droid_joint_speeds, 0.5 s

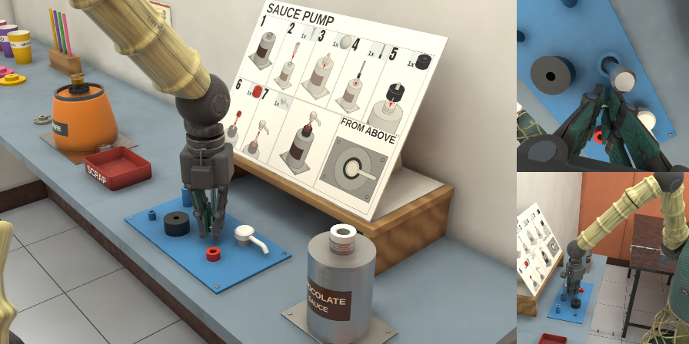R joints 147 -12 -19 116 32 -39 -36, 657 -308 38, 1 -1 -100, -1 -100 1, 9. Torso joints 464. Camera -241 -538 599, 88 14 -45, 15 -99 -2

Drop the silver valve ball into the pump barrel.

[0.25, 0.06, -0.21, 0.11, -0.14, -0.16, -0.14, 0.92, 0.001]
